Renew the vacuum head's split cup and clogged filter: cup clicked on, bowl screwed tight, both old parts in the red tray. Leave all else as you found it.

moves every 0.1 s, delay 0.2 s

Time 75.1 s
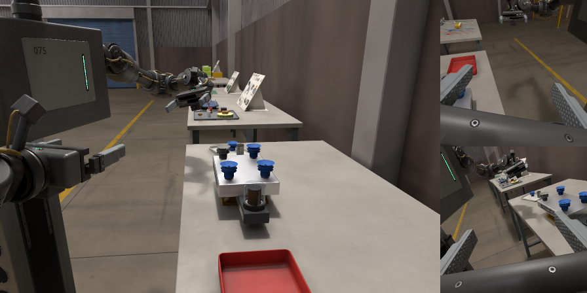C517 R444538375517507598598504483110e363532298 L470538489478515404406523525110e433532597

hold
B500500506
B500500521
L500500501 B500500539
R501500502 B500500551
B500500552
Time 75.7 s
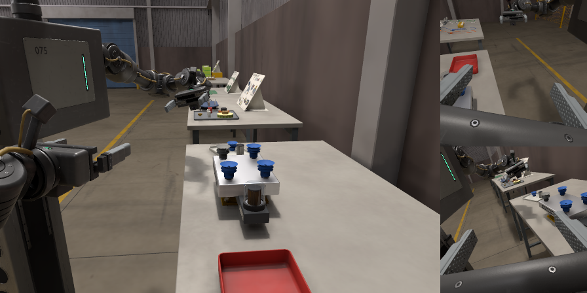C517 R447538377514507599599504486110e367532298 L469538493482515403405523522110e430532599

B500500542
B500500525
R499500498
R499500497
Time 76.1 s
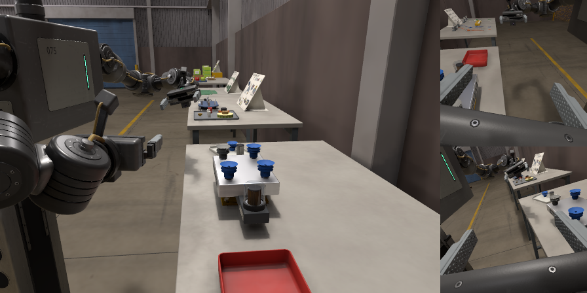C517 R457538390500507600600504500110e389532299 L463538507495515401403523509110e408531606

hold
L500500500
hold
hold
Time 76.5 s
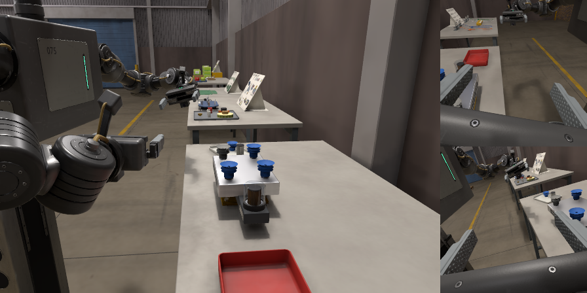C517 R457538389500507600600504500110e391532300 L463538507495515401403523508110e406531607

R500500500
hold
hold
hold
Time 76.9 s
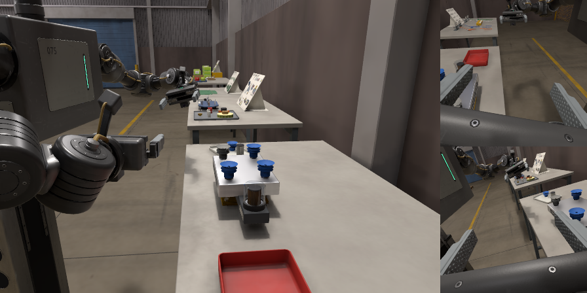C517 R457538389500507600600504500110e391532300 L463538507495515401403523508110e406531607

R505503511498502500460 L505503507501496501460
R510506523496504501460 L511506514502492503460
R517510538493506502460 L519511524502487505460
R522512547491508503460 L525514530503484506465
R525514553490510503468 L527516534503481507500
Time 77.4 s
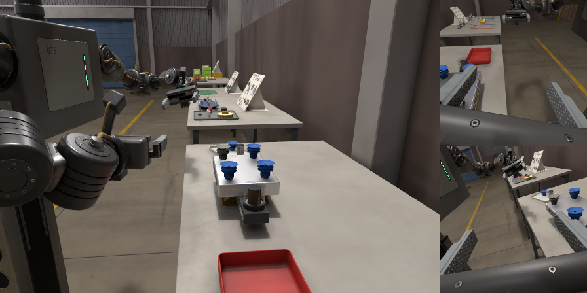C517 R459539393502510600600504498108e393534301 L464539509500516401402521504092e404530607

R526515555490511503500 L528516536504480507500
R526516556489511503500 L527516536504480507500
R526515556489510503500 L526516536504480507500
R526515556489510502500 L525517536504479508500
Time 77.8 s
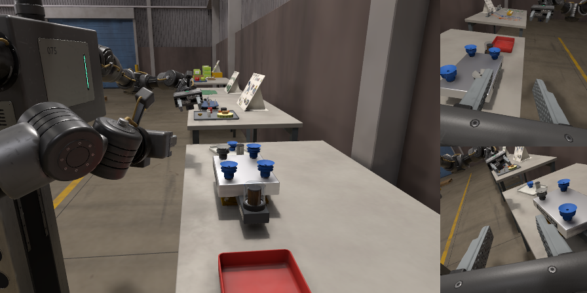C517 R467544412513522597599507486062e408545309 L474544521521521404403513482057e396530608

R526516556489511502500 L524517536504479508500
R526516557489511503500 L522517536504479508500
R526516556489511503500 L520517536504480507500
R525515556489511503500 L518517535505480507500
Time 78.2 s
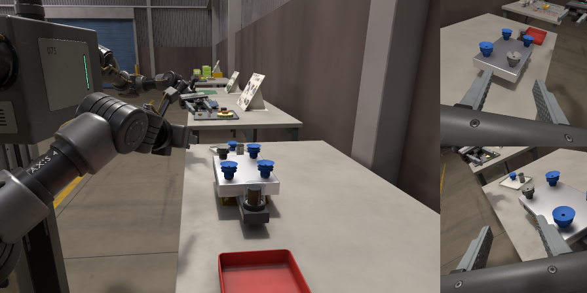C517 R477550434524535590596507472062e429552325 L484551535543529414410505457057e390533607

R525516556488511503500 L516517535505480507500
R525515555488510503500 L513517534504479507500
R526515555489510503500 L511517534504479507500
R524515552490510503500 L510517534504479508500
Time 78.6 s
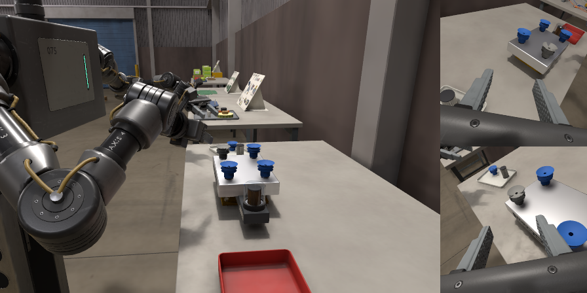C517 R487556456534549580591505458062e448552348 L491557549560538430424500435057e386535607

R522514548490510503500 L508517533504480508500
R517511538492508502500 L506517532504480507500
R512508527494506501500 L504516532504480507500
R506505514 L503516532505479508500
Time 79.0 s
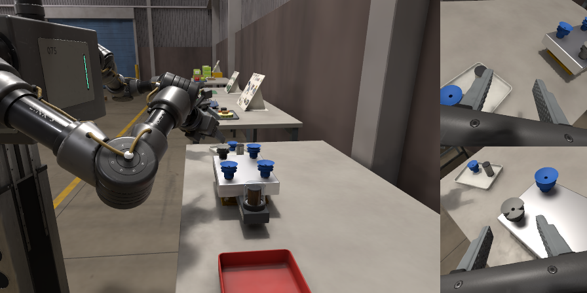C517 R496562476541560568585502447062e461547373 L495564563572548451445497416057e383536606

R503502505 L502516531505479508500
R501500500 L501515529504481507500
L500514527504482506500
L500511522503486505500
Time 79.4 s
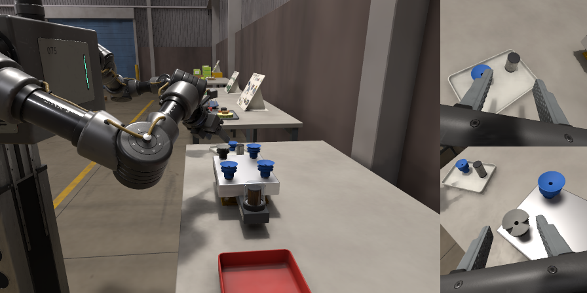C517 R499564483544564563582500442062e464544383 L496570575577558474470497405057e382536605

L499508515502490504500
L500504508501494502500
hold
L500500500
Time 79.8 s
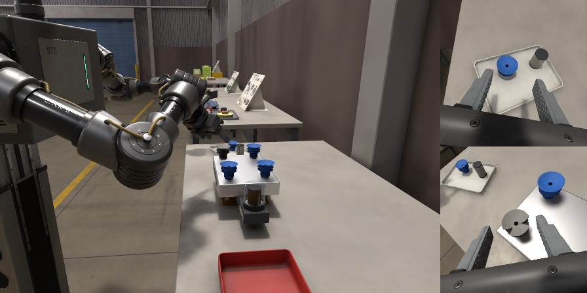C517 R499564483544564563582500442062e464544383 L496575584577564491489499401057e383536606

hold
hold
R503508504 L506507499
R505515507 L514516499
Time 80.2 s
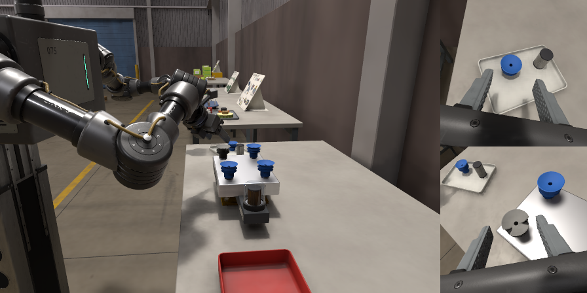C517 R499564483544564563582500442062e464544383 L496575585576564493491500400057e383536606

R507522510 L522524498
R508523510 L525527499
R508520509500501500500 L523525498
R506516507 L518519498
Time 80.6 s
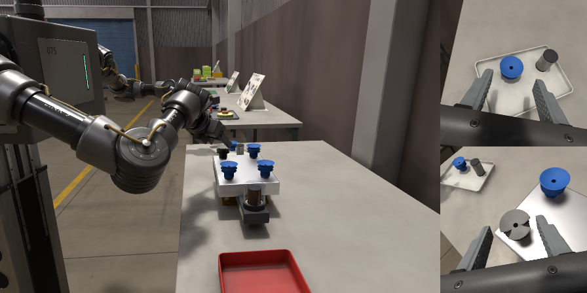C517 R501570486544564563582500443062e462547384 L502582584576564493491500400057e387537606

R504512506 L510510498
R503511505
R502507503
hold
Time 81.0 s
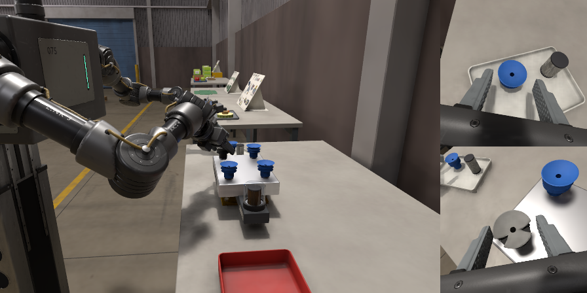C517 R504576489544564562581500442062e460550386 L508589584576564493491500400057e394541604

hold
hold
R500500500500500500460
R500500500500500500460
R500500500500500500460
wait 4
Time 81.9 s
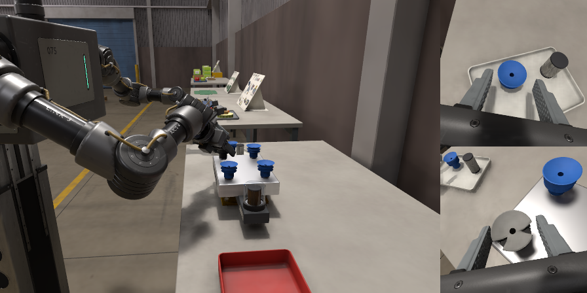C517 R504577490545564562581500442062e460551386 L508589584576564493491500400057e394541604

R500499500500500500460
R500499499500500500490
R500499499500500500490 L500500500
R500499500500500500490
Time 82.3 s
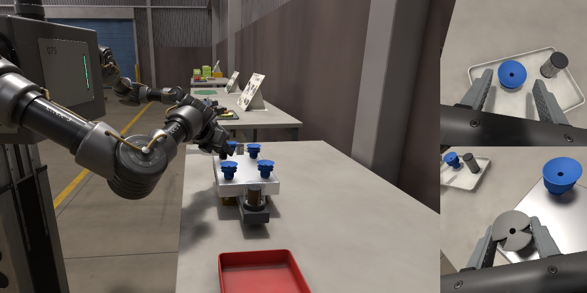C517 R504577490545564562581500442046e460551386 L508589584576564493491500400057e394541604

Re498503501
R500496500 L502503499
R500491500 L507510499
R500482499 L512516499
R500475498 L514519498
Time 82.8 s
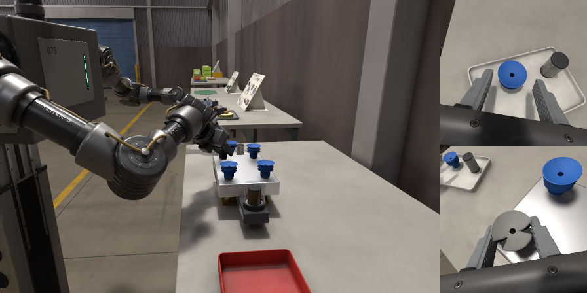C517 R504577490544565562581500442046e459552387 L508589584576564493491500400057e394541604

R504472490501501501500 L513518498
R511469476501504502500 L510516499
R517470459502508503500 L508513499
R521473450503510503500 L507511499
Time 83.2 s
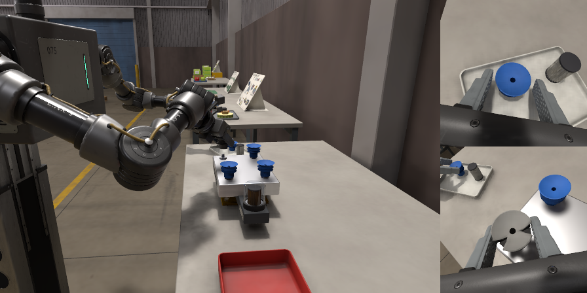C517 R505567488545564562581501441047e462547387 L514596583576564493491500400057e398547601

R521479444503511503490 L505508498
R521486442502511503490 L503504499
R519492440502511503490
R517496439502511502500e492489452
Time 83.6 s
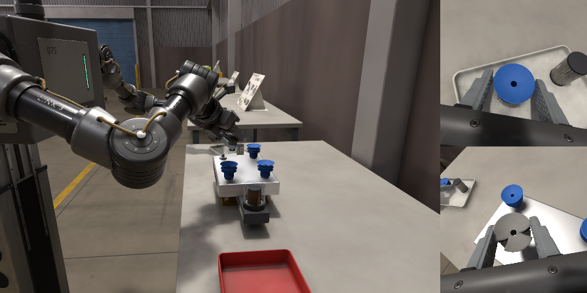C517 R513558468550564558572506431045e465541376 L516600583576564493491500400057e401550598

R514501438501511502500
R512504437501511501500
R509508436500510501500
R507510437500510500500
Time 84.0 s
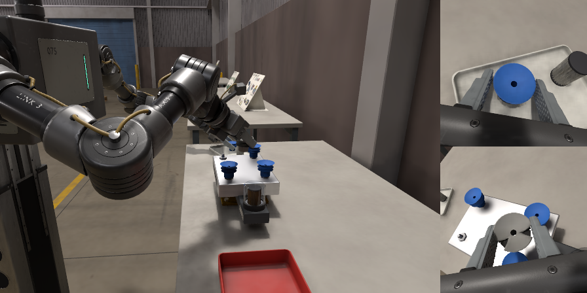C517 R519557445557564552561509421045e462537358 L516601583576564493491500400057e401551598

R505513438499510500500
R503515438499510500500
R501518438499509500500
R499520439499509499500
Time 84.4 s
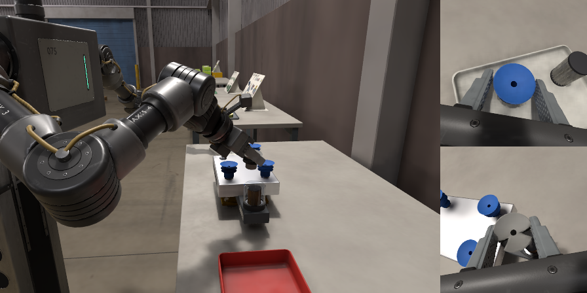C517 R522561421563565544550510414045e453539342 L516601583576564493491500400057e401551598

R497521440498509499500
R496523441497509499500
R495526442497508499500
R494530443497508498500
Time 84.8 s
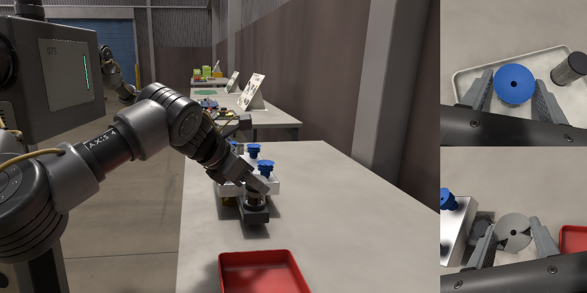C517 R522568398568565535539508408045e440542328 L516601583576564493491500400057e401551598

R492531447497507498500
R492531451497507498500
R493526459497506498500
R495520469
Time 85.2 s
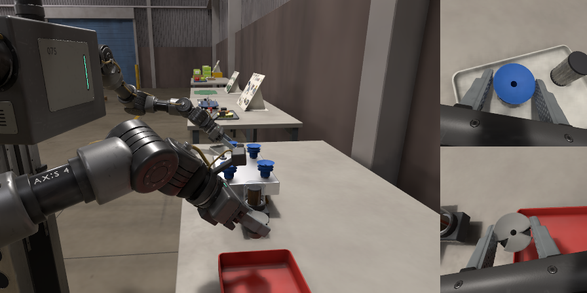C517 R520580377572565525530503405045e425545318 L516601583576564493491500400057e401551598

R496513481498502499500
R498506491
hold
hold
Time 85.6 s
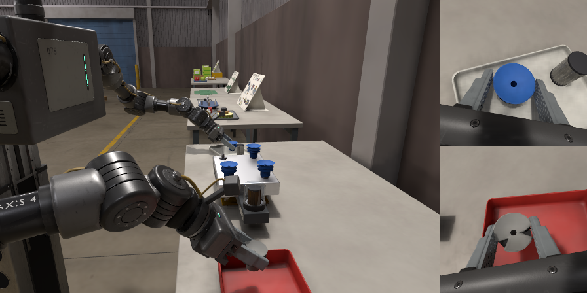C517 R518587366574564520526500403045e416546313 L516601583576564493491500400057e401551598

hold
R500508500
R500516500
R500524499
R500524499
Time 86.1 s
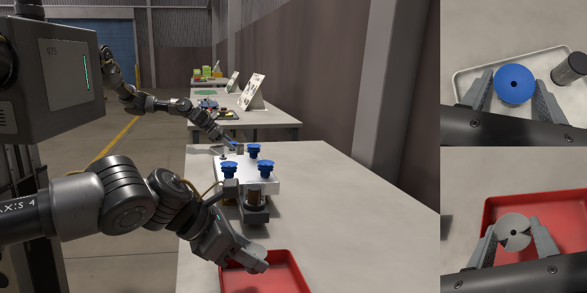C517 R518589365574564520526500403045e415546313 L516601583576564493491500400057e401551598

R499521499500501500500
R499515499
R499511499
R500509500
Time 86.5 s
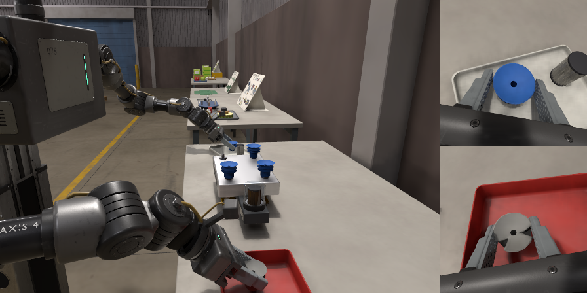C517 R518597365574564519525500403045e413550315 L516601583576564493491500400057e401551598

R500506500
hold
hold
R500506500500499501521 L501500499500501501460
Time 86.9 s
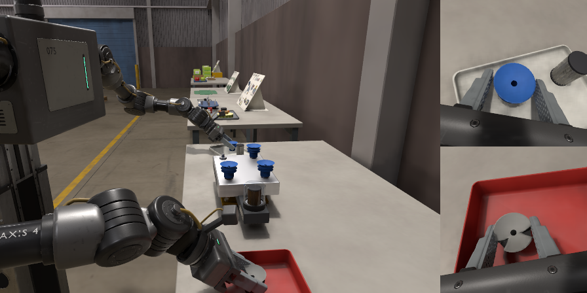C517 R518599365575564519525500403045e413552316 L516600583577564493491500400057e401551598

L501500499500501500460
L501500500501500500460
L501500500500500500460
L500500500500500500490
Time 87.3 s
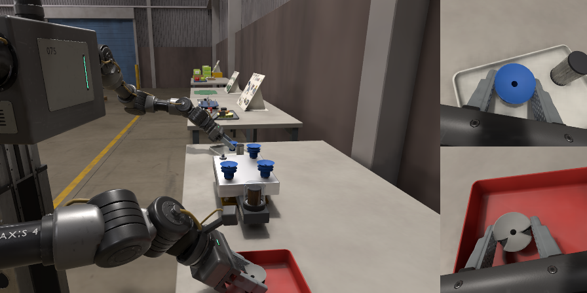C517 R517600365574564519526499403054e413552316 L516600583576564492490500400046e401550598

L500500500500500500490
L500500500500500500490
hold
R499498500 L500499500
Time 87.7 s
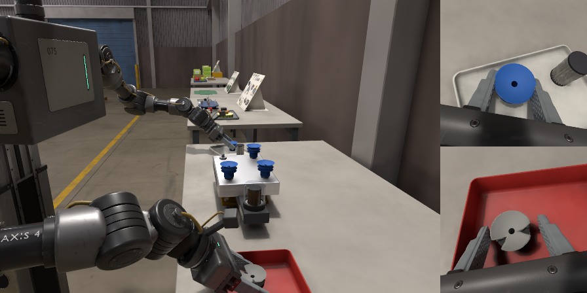C517 R518601365574564519526500403066e413552316 L516600583576564493490500400045e401551598

R495490499 L499489500
R491479498 L498477499
R489465499500501501500 L497462494500502500500
R490456504501502503500 L497455485500506500500
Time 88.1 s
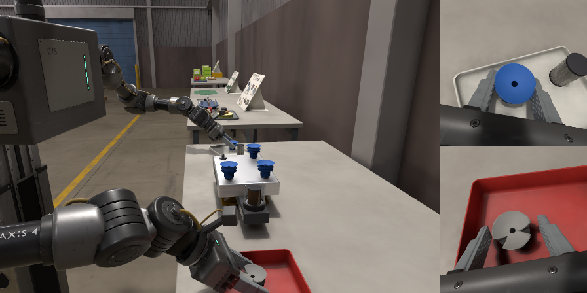C517 R517598365574564519526500403066e412552315 L516598583576564493490500400045e401550599

R496453516501504508500 L499460469499513500500
R502456528501507514500 L501471456498518500500
R507460537500509517500e578466531 L502482448498521500500e517497498
R509464540500510519500e583449537 L502485447498522499500e520502495
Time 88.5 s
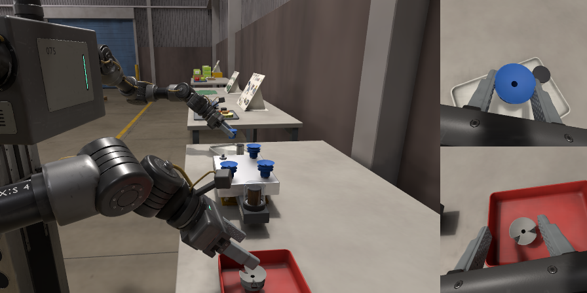C517 R513582368571568518522503402066e416544312 L515583575575564484480500402045e402540604

R508470541500510519500e578431538 L500486447498523499500e521504493
R507475539499511520500e568419540 L497486448498523499500
R506480538499511520500e556420544 L495487449499523499500
R506485538499511519500e546430551 L494489451499522499500
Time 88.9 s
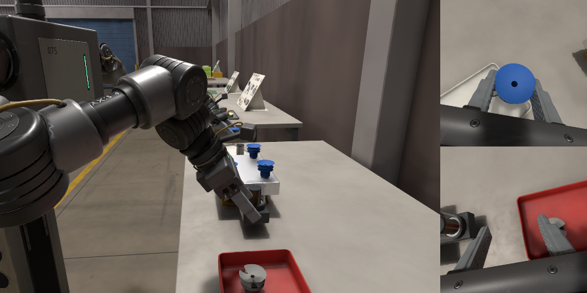C517 R516570383555583510508507401066e444527324 L516577555568563463453498412045e410540603

R506490539500511519500e537445555 L493490452499522499500e515504495
R506493540500511519500e531458559 L491490454499522500500e526503489
R505498540501510519500e526468561 L490491456500522500500
R505504540500510518500e522475565 L489492458501522500500
